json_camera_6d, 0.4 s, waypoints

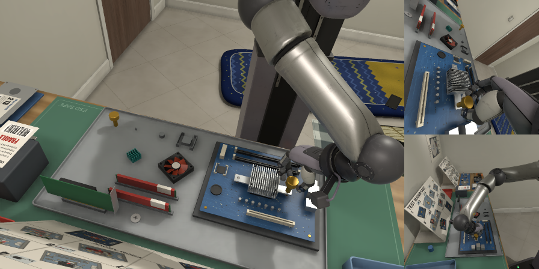R 180 94 602, -6 68 73, -46 -67 59, 22, tips 7 21 104, 20 56 105, 3 56 105, -8 36 47. Base. Camera 1361, 6 -69 -73
{"arm": {"position": [0.180, 0.094, 0.602], "rotation": [-0.885, 0.298, -0.356, -0.461, -0.666, 0.587], "gripper": 0.022, "thumb": [0.007, 0.021, 0.104], "index": [0.020, 0.056, 0.105], "middle": [0.003, 0.056, 0.105], "ring": [-0.008, 0.036, 0.047]}, "base": [0.000, 0.000, 0.000]}

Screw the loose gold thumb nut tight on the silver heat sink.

{"arm": {"position": [0.180, 0.094, 0.602], "rotation": [-0.883, 0.299, -0.361, -0.464, -0.663, 0.587], "gripper": 0.031, "thumb": [0.012, 0.018, 0.104], "index": [0.020, 0.060, 0.105], "middle": [0.004, 0.061, 0.105], "ring": [-0.008, 0.034, 0.053]}, "base": [0.000, 0.001, 0.000]}
